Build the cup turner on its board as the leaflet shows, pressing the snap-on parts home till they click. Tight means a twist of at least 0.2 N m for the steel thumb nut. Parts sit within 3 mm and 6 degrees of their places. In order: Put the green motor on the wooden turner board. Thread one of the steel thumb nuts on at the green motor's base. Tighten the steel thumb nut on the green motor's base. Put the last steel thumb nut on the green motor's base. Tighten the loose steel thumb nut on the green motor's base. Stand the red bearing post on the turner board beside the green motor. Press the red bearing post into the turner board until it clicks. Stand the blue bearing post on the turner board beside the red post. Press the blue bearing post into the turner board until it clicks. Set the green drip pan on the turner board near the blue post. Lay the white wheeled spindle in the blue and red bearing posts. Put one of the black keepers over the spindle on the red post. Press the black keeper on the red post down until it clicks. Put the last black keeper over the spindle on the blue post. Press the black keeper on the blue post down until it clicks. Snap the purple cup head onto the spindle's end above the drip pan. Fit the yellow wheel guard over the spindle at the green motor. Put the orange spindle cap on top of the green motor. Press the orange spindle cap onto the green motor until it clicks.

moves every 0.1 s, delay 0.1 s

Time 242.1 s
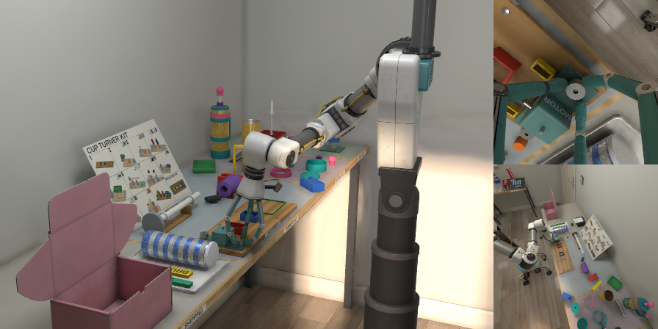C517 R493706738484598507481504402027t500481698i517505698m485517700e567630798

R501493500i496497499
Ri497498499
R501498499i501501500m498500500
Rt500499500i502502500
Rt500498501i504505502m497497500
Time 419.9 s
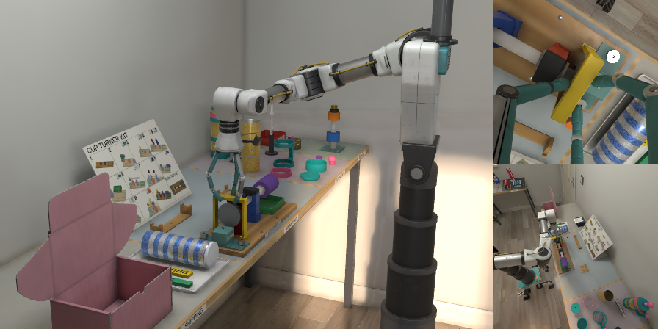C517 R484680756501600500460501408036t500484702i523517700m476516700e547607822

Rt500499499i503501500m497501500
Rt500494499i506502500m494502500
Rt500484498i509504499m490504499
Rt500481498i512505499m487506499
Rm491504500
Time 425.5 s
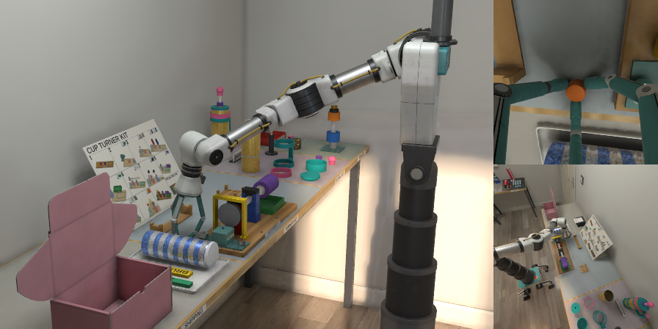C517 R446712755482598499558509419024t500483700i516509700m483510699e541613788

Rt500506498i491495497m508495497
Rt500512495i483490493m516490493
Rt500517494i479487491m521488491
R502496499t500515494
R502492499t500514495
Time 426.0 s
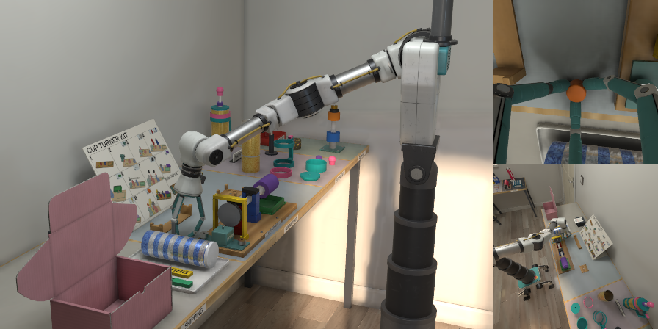C517 R446712755482598499558509419020t500485699i515509699m485508699e541613788

R501487499
R501482499
R501482499
hold
R501493499
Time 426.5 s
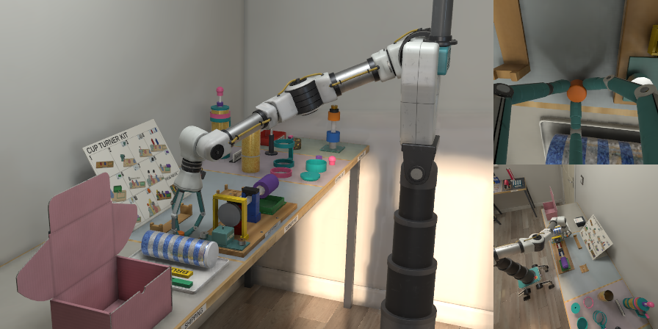C517 R446708754482598499558509419019t500486698i515508699m485509699e540611792

Ri479489492m521489492
hold
hold
R502496499499502500500
R502492499499506499500
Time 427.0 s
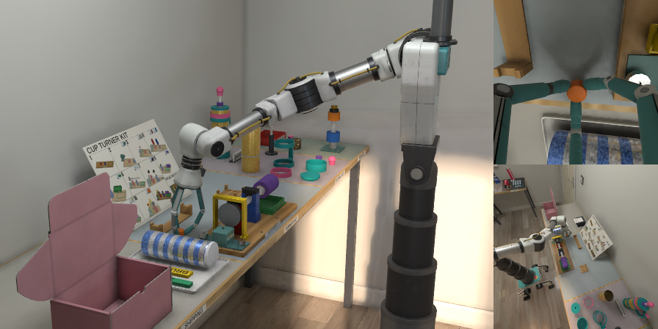C517 R446706754482598499558509419019t500486698i515509699m485509699e540610792

R503485498499513498500
R504478497498522497500
R507470495498530497500
R511464495498537496500e496486505
R515462494498541496500e496485507
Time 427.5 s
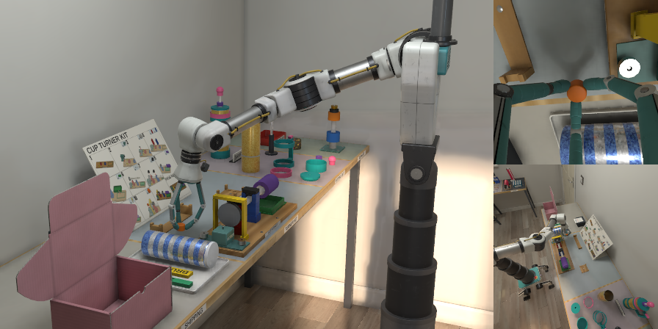C517 R447701754485599500540506409019t500486698i515509699m485509699e539608794

R518462493499543496500
R523465490499543496500
R525467490500543497500
R529470489501544497500
R531474488501544497500
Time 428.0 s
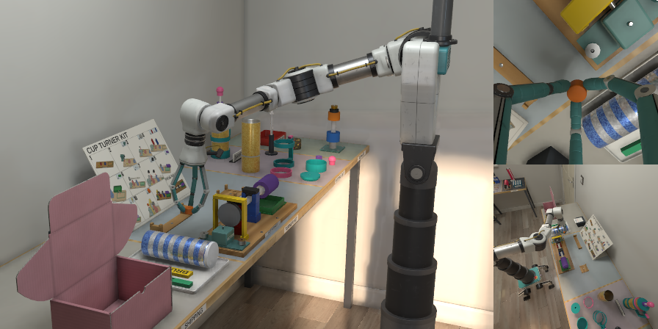C517 R455686752491599505483503401019t500486698i514509699m485509699e538604798

R534479486502544498500e501501504
R535485486502544498500
R536493487503544499500t500512496i478489491m522490492
R535501487503543499500
R531513488504543500500
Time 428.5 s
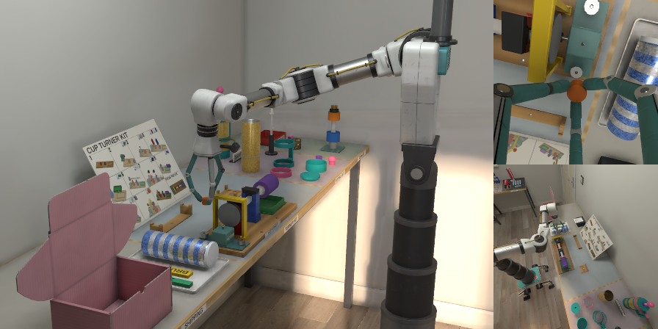C517 R468679747498599510430506429019t500486698i514509699m485509699e539605800

R526522489505542500500
R518528492505538500500
R512531495504531500500
R507528496503521500500
R504522498502513501500e502508491
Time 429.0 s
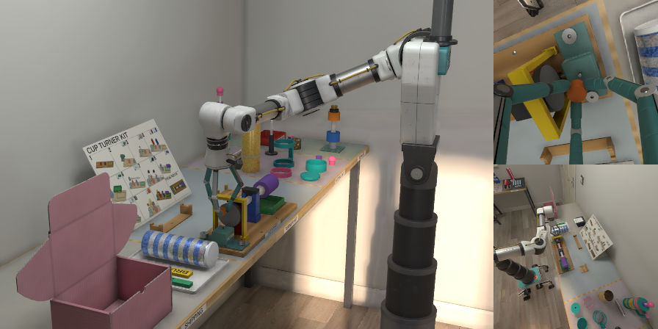C517 R478687744505599515403509477019t500486698i514509699m485509699e542614796

R502513498
R501506499
hold
hold
hold
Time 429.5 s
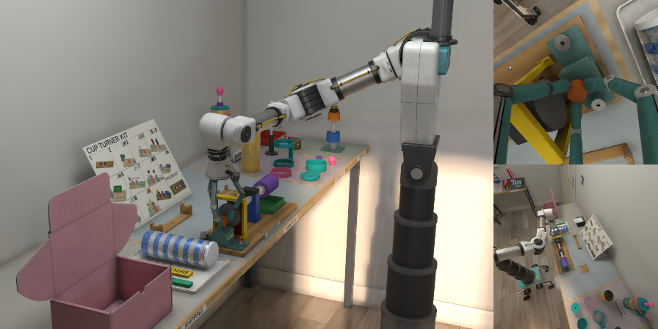C517 R479693744506598516401508489019t500486698i514509699m485509699e543616794

R500500499
R500502498
R500503498
R500504498
R500504499
R500503499
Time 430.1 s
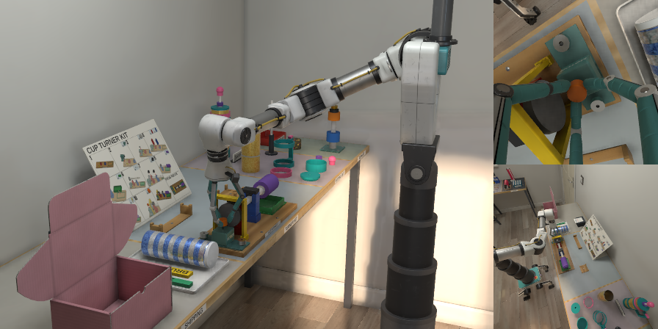C517 R479694744506599516401508489019t500486698i514509699m485509699e543616794

R500502499
R500501498
R501501498
hold
R502500499
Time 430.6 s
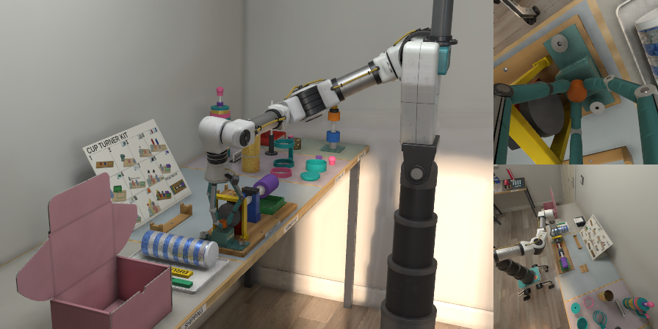C517 R479695744506599516401508489019t500486698i514509699m485509699e543617793

R502500499
R502500500
Ri477490490m522490491
R501500500
R500501500
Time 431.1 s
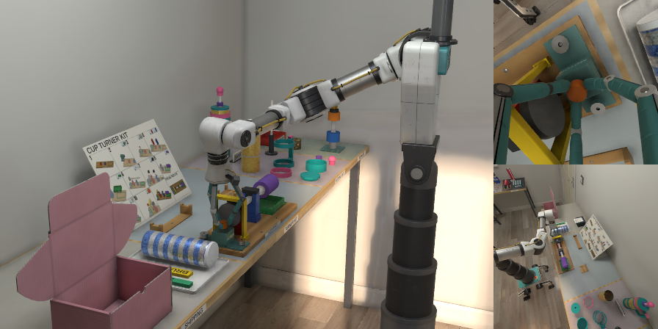C517 R479696744506599516401508489019t500486698i515509699m485509699e543617793

R500501499
R500502499
hold
hold
hold
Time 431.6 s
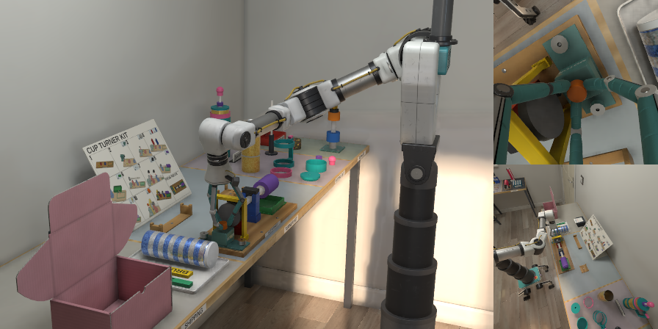C517 R479697744506599516401508489019t500486698i514509699m485509699e543618793

hold
Rt500511497i478490491
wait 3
R500500500
hold
R500501499
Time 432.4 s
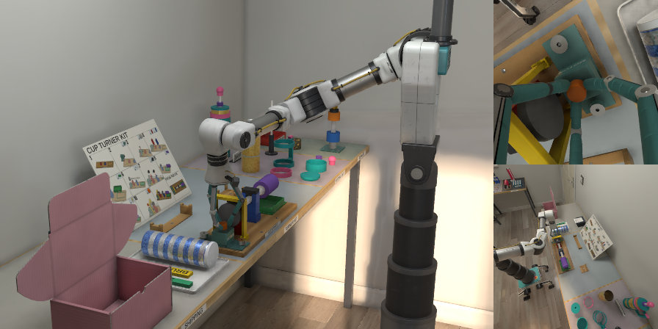C517 R479697744506599516401508489019t500486699i514509699m485509699e543618793

R501502499
hold
hold
hold
Rt500506498i489495496m512496496
Rt500501500i500500501m501500500
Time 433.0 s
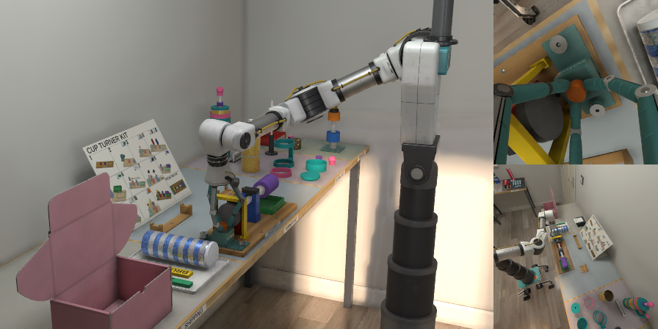C517 R479697744506599516401508489019t500485699i514509698m485509699e543618793

Rt500499500i501500500m499500500
Rt500498500i501501500m499501500
Rt500498500i501501500m499501500
Rt500497500i502501500m498502500
Rt500493500i506503500m495503500
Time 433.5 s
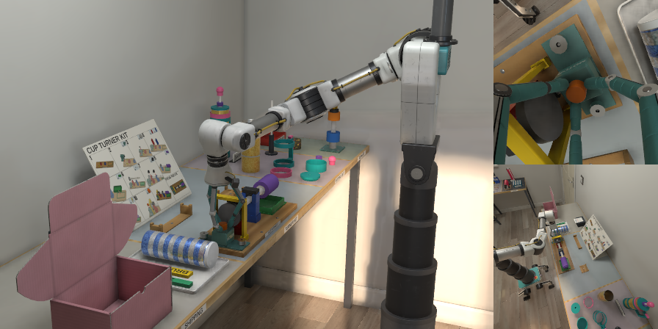C517 R479698744506599516401508489025t500483699i516510699m483510699e544618793

Rt500493500i508504500
Ri508505501
Ri507504501
Ri506503502
Ri505503502
Ri505503502
hold
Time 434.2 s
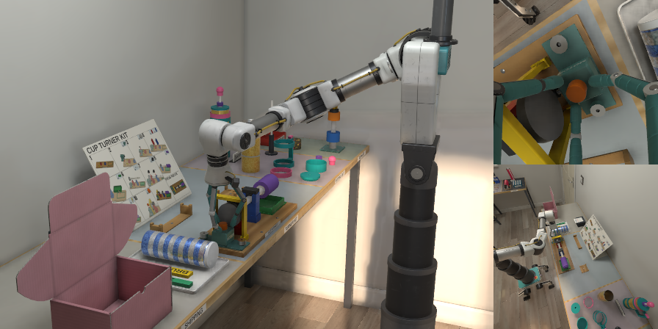C517 R479697744506599516401508489038t500475699i522513699m478513699e544618793

Ri505503502
hold
R500500499
R500498499
R500496499
R501491499i504503502
R501487499499501500500
R500485499497501501500i497499500
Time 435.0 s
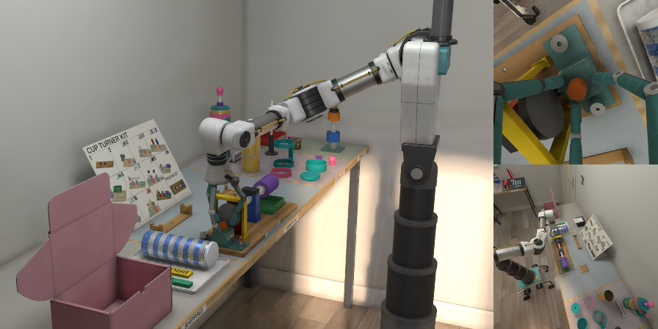C517 R479696744506599516401508489041t500475699i527516701m478513699e543617793

R500487499496500502500i495497499
R500491500i495497498
R500495500498500501500
hold
hold
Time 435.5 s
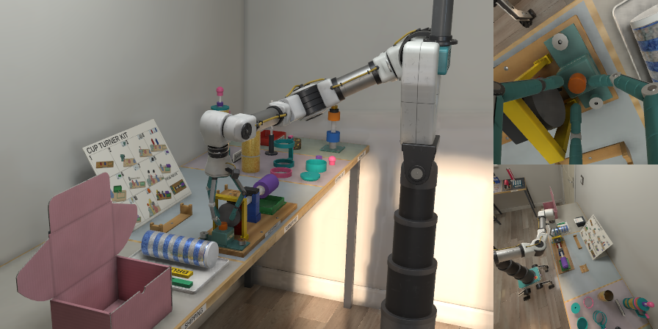C517 R478692744505599512401506489037t500475699i522513699m478513699e544617797

R501499498
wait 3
R501499498
hold
hold
Rt500503502i496497502m504498502
hold
Rt500504501i495497501m504497501
Rt500507499i493496499m507496499
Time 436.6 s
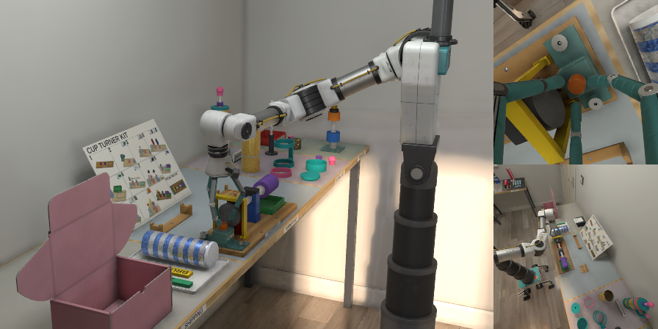C517 R479692744505599512401506489032t500477701i519511701m480512701e544617797

Rt500508499i492496498m507496499
Rt500507499i493496499m507496499
Rt500506500m505497500
Rm503498500
Rt500502500
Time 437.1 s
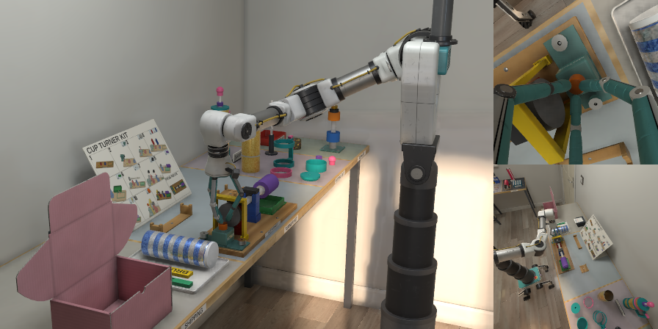C517 R479692744505599512401506489011t500487700i510506700m489506700e544617797

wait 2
R501501499
R501504499
R501509499
R501512499
R501515499
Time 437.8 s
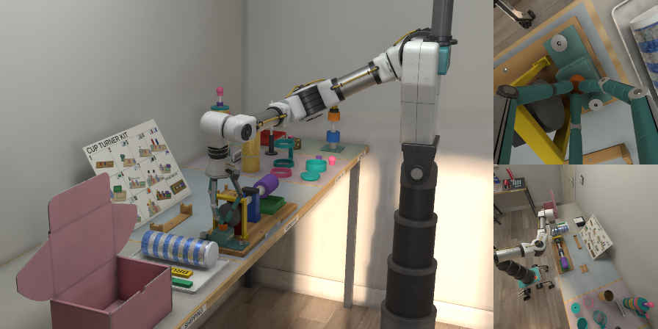C517 R478693744505599511401506489008t500489700i509505699m491505700e544617797

R502519500i503502502m500501500
R502522500i504504503
R502525501i506506504m500503500
R502526501t500501501i507507505m500504501
Rt500501502i506507505m501505502
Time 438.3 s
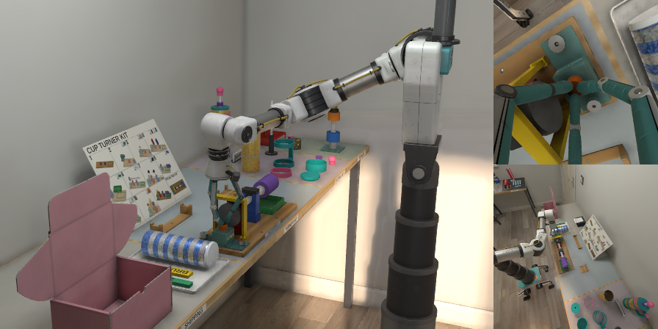C517 R478694743504599511401505489007t500489699i508504697m490504699e544618795

Rt500502503i505507505m501506503
R497502499500500500500
hold
R496503499500500500500t500498499i503500501m501499499
Rt500498497i504500501m500496498
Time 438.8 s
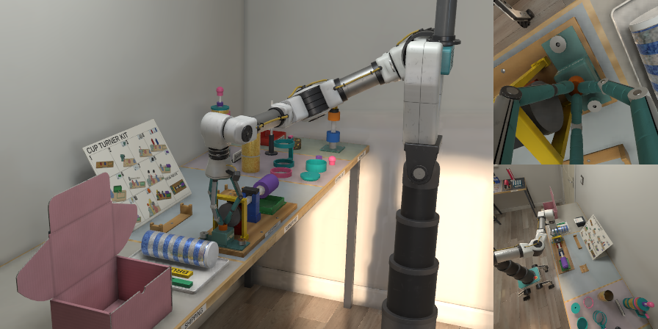C517 R478694743504599511401505488009t500489701i508506700m491508701e544618795

Rt500499496i505500500m499496498
R501502499t500501497i508503502m499499500
R502500500t500501500i510506504
R502499500t500501502i513510506m499501502
R502499500t500500501i506504503m499500501
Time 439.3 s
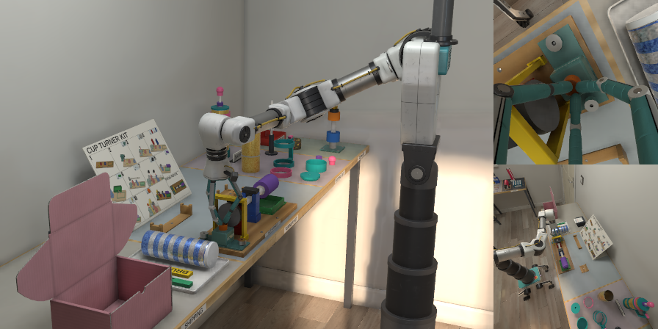C517 R477694743504599511401505488007t500489697i508503698m491505699e544618795

R502498500t500499499i499499499m501499499
R503493501t500495499i497498497m496502499
R505484501t500494500i500499498m495503499
R505472501t500494501i505504500m494504500
R505460500500500501500t500497501i505504500m496503500
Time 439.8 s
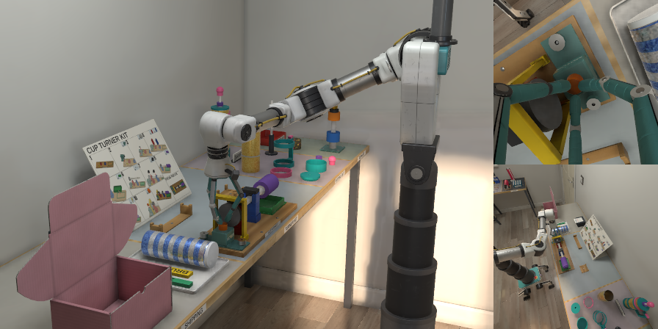C517 R478692744504599511401505489015t500484698i511505698m487507699e544618797

R507451499501500504500i503503501e496484516
R511447497502500509500t500499501i502502501e495477524
R516448494504499516500e495470531
R522453491506499524500e496467534
R527459489508498529500e499474529
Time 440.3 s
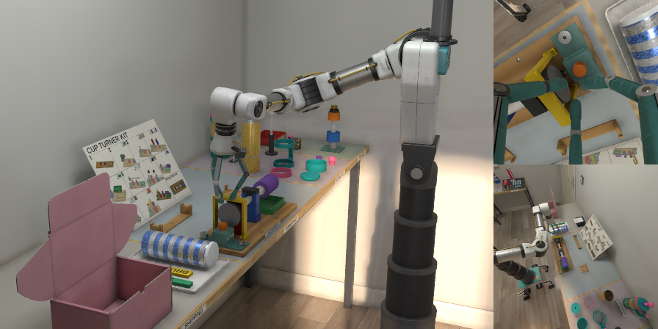C517 R480674744495599513401496488025t500481699i516509699m483510699e542611805

R530464487508498531500e498473522
R529469488507498529500e496475512
R525474489506498526500e495477506
R518482492504499519500e495481502
Re497488501
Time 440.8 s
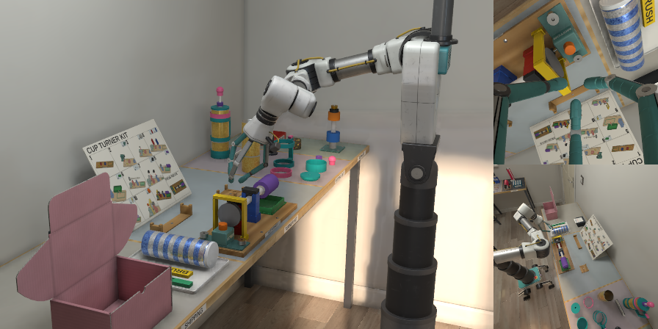C517 R488659740455587522411458484025t500481699i516509699m483510699e541600813

hold
R502498498
hold
hold
Rt500497500i503502500m497502500
Rt500491500i508505500m492504500
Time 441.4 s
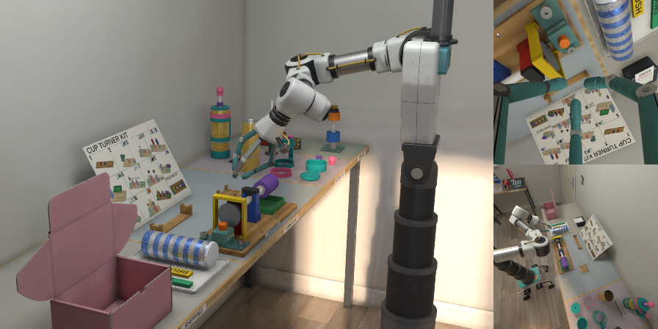C517 R490656739447582523415450482025t500481699i516509699m483510699e540597813

Rt500486500i512507500m488507500
Rt500484500i515508500m486508500
Rt500483500i515509500m485509500
Rt500483500i516509500m485509500
Rt500487500m488507500
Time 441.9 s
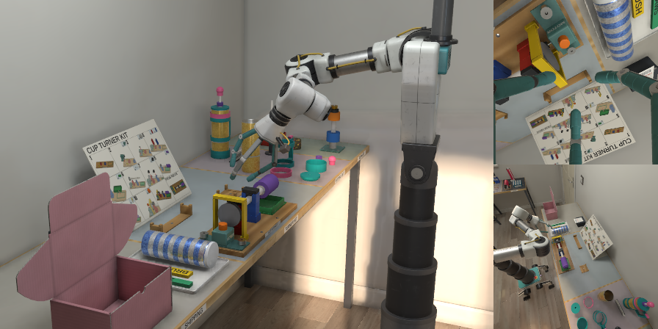C517 R490656739448582523415450482063t500461699i533519700m467519699e540597813

Rt500493500i507504500
hold
hold
hold
hold
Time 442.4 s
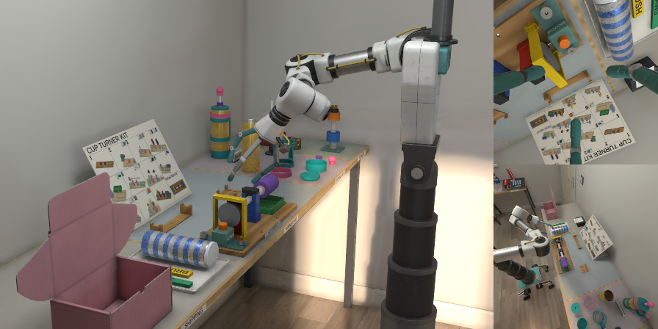C517 R490656739448582523415451482090t500449699i544526700m456526699e540597813

hold
hold
hold
hold
hold
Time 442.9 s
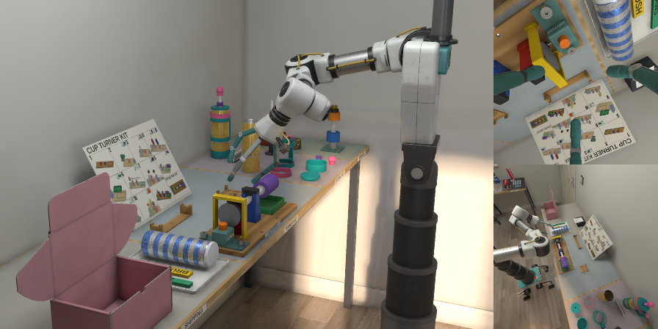C517 R490656739448582523415451482090t500449699i544526700m456526699e540597813

done
